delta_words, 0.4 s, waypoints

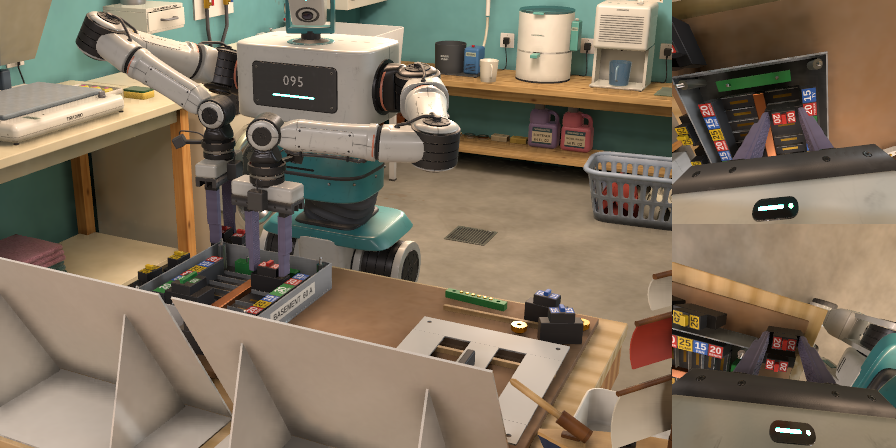R -242 685 1848, 0 100 0, 33 0 94, 55. L -129 670 1624, -1 100 -1, 89 0 -46, 53. Base. Camera 749, 0 34 94, 100 1 0

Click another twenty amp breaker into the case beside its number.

R right 0 close 23 L up 3 away 1 tipaway 0
